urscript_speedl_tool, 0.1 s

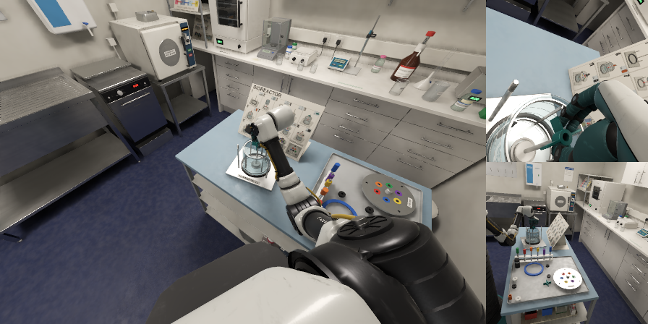R 65 508 536, 0 100 0, -39 0 92, 18, tips 15 29 124, 23 62 125, 7 63 124, -10 43 56, -22 42 51. Base. Head -25 50. Camera 688, 0 77 64, 100 0 0

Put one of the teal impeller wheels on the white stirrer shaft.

speedl(in_tool([0.002, 0.001, 0.020, 0.00, 0.00, 0.00]), a=5)
rq_move(247)
set_thumb([0.000, 0.000, 0.000])
set_index([0.000, 0.000, 0.000])
set_middle([0.000, 0.000, 0.000])
set_ring([0.000, 0.000, 0.000])
set_little([0.000, 0.000, 0.000])
set_base([0.000, 0.000, 0.00])
set_head([0.00, 0.00])
